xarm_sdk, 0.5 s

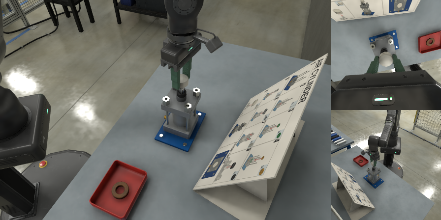R 636 -149 226, 0 0 -100, -76 -66 1, 39. Base. Camera 501 -616 660, 12 64 -76, 97 -23 -4
arm.set_servo_cartesian([635.9, -149.1, 225.6, 179.7, -0.1, -49.1])
arm.set_gripper_position(300)
base.move(0.0, 0.0, 0.0)

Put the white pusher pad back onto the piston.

arm.set_servo_cartesian([639.6, -141.7, 222.9, 179.9, 0.1, -48.2])
arm.set_gripper_position(218)
